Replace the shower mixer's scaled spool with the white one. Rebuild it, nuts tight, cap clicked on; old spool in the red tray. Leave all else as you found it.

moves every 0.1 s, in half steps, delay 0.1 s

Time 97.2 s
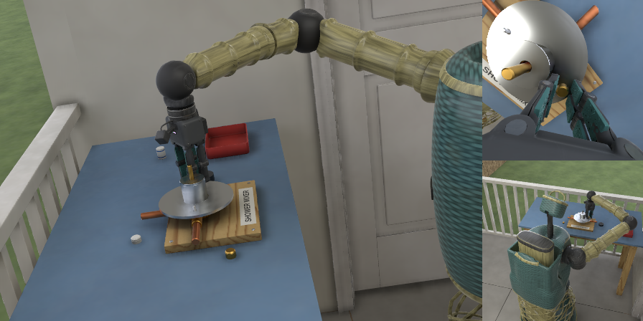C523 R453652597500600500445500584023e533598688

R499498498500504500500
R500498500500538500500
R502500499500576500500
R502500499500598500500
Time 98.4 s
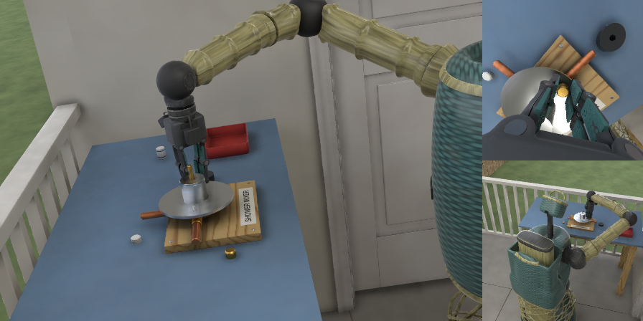C523 R453652597500600500596500527023e536585685

R501498497500606500500
R500500500498606501500
R500500500498608501500
R500498500500608500500
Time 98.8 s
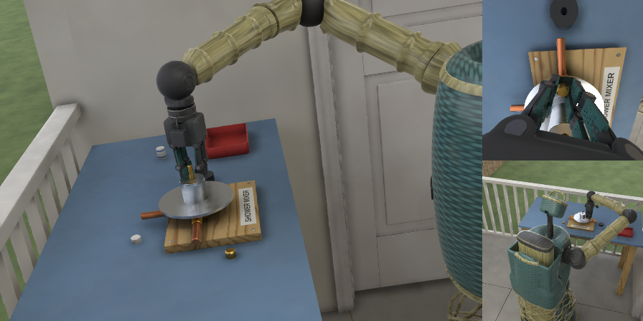C523 R453652598500600500587500450023e538578682

R501498497500606500500
R499498498500606500500e506472485
R500500500499606498500
R500500500500606500500
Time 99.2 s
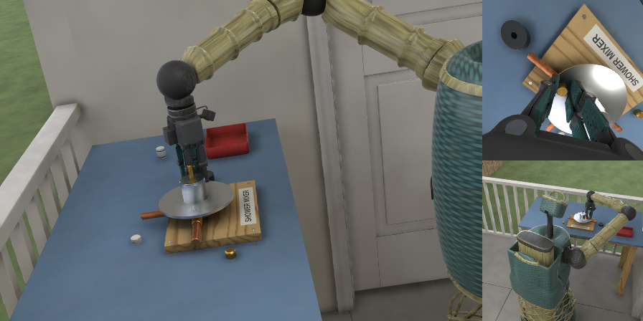C523 R453652597500600500525500403023e539571679

R501498497500608500500
R501498497500608500500
R500500500500608500500
R500500500500610500500
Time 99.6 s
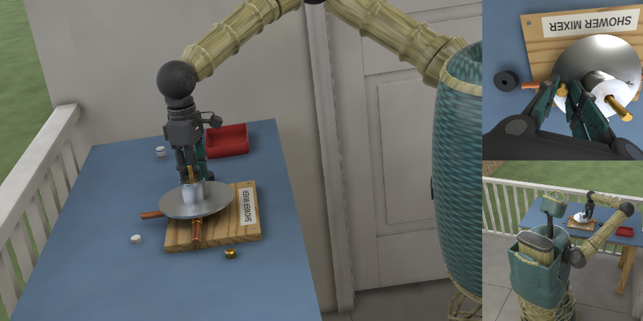C523 R453652597500600500448500415023e542562673

R501498497500612500500
R499498498500610500500
R500498500500574500500
R500498500500530500500
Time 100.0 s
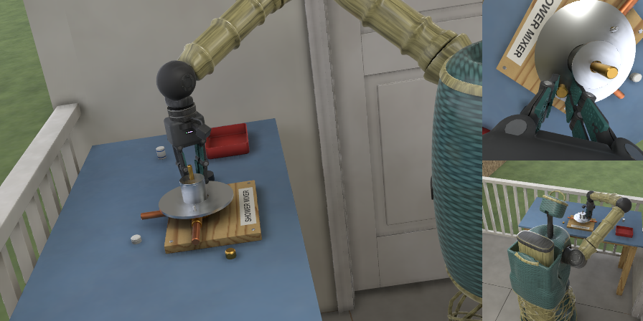C523 R453651597500600500404500471023e544553666

R500500500
hold
hold
hold
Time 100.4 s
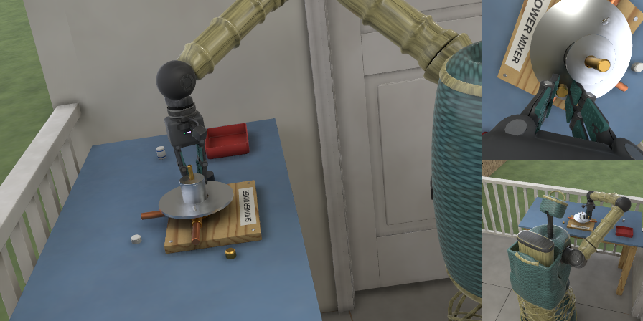C523 R453651597500600500403500474023e544553666

R500500500500500500477
hold
hold
hold
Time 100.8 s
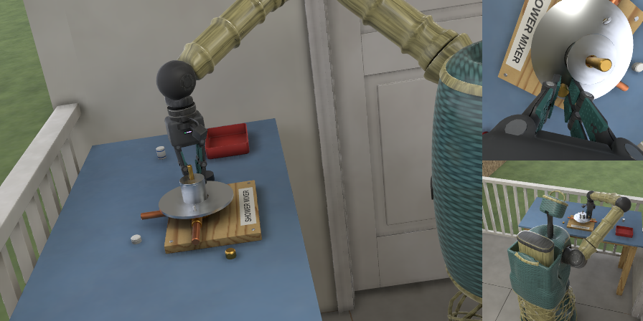C523 R453652598500600500403500474017e544553666

R499498498500482500500
R499498498500440500500
R499496498500404500500
R499494498498388501500
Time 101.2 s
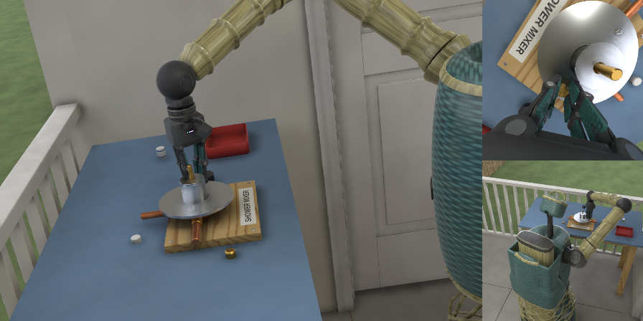C523 R453652598500600500421501439017e543557670

R499494498498386501500
R499494498498388501500
R499494498499392503500
R499494498499392503500
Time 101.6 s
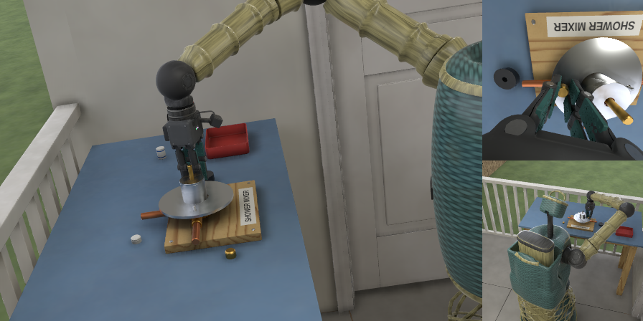C523 R454651598500600500491500400017e540567677

R499494498498392501500
R499494498498392501500
R499494498498392501500
R499494498498392501500
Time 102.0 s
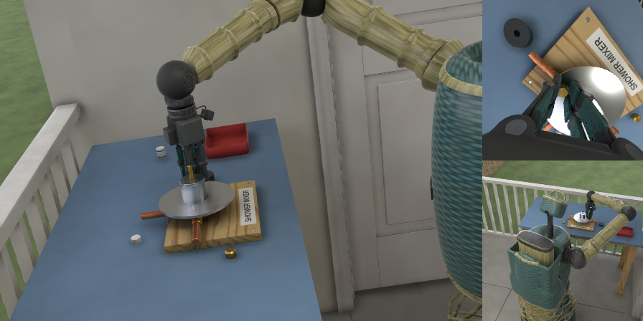C523 R453651598500600500565500424017e539575681

R499494498498392501500
R499494498500392500500
R499494498500394500500e493538515
R499494498498394501500
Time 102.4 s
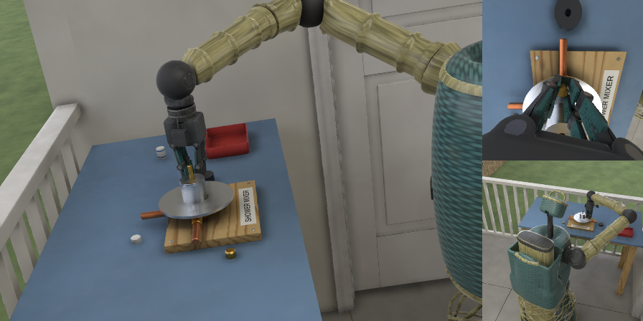C523 R453651597500600501600500493017e537582684

R499494498498392501500
R499494498500392500500
R499494498500394500500
R500494500500394500500
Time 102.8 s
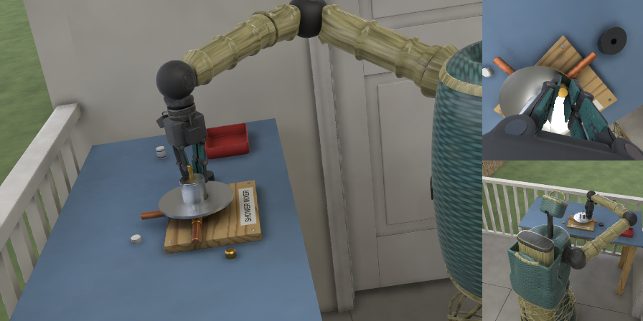C523 R453651597500600500581500559017e536587685

R500494500500392500500
R500494500500392500500
R502496499500394500500e494530506
R502502499500394500500
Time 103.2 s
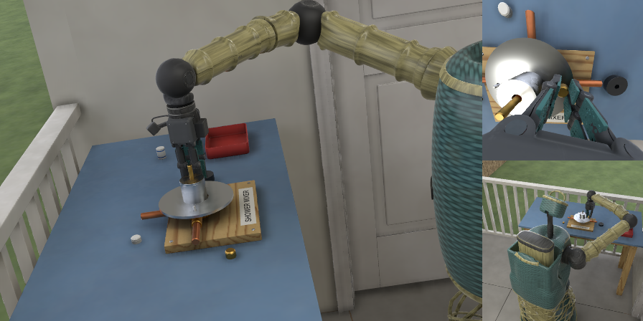C523 R453650597500600500504500600017e534594687

R500502500500396500500
R499500498500410500500
R499498498500448500500
R500498500
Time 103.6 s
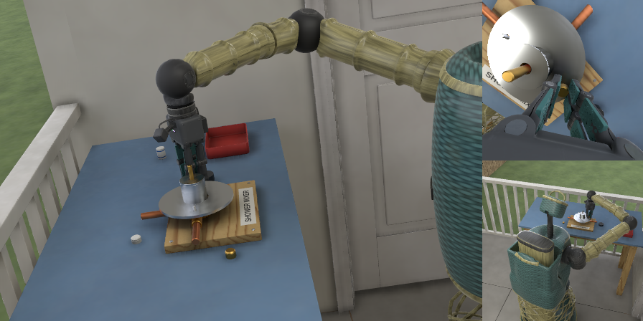C523 R453651597500600500446500584017e533598688

hold
hold
R500484500
R500468500
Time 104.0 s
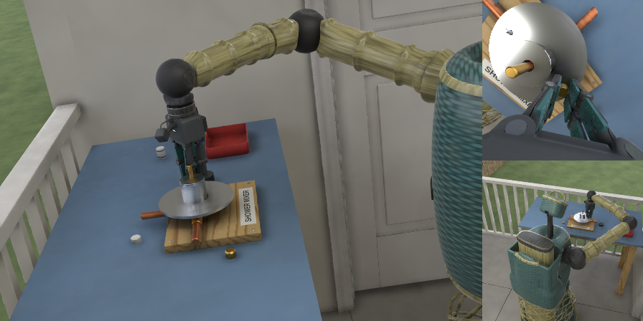C523 R453650597500600499445501584017e534597688

R502454499
R502454499500506500500
R510466509500538500500
R518484523502574499500
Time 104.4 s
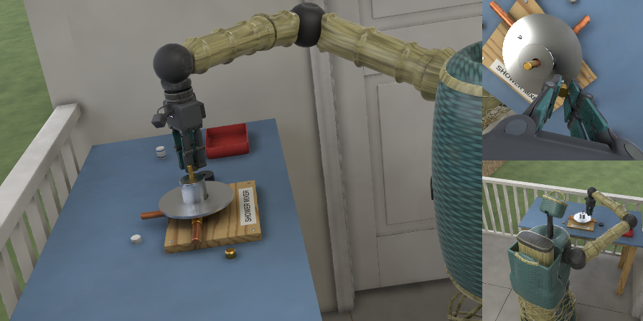C523 R454641598500600500455500590017e535592687

R528502539500592500500e536486530
R536514549500598500500e546496543
R540524556500600500500
R543528557499602498500
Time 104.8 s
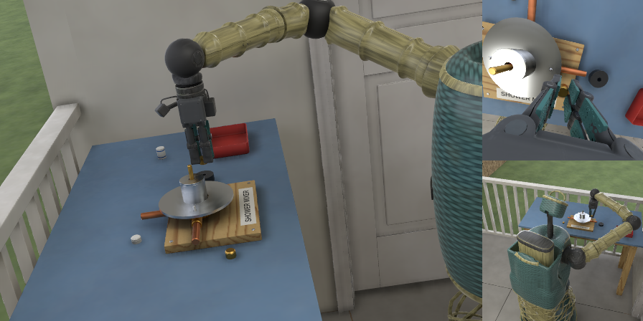C523 R460643607500600500516500599017e542590693

R545534557499602498500
R543538557500600500500
R540542554500600500500e551506540
R538546548499600498500e546512535
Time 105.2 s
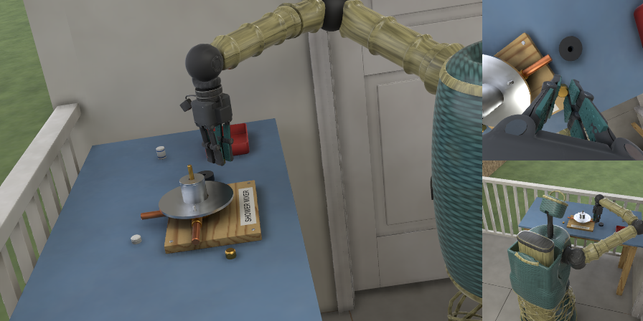C523 R470652621500600500585500553017e557590705

R527550537499592498500
R518548523500576500500
R508542510500544500500
R503538503500516500500
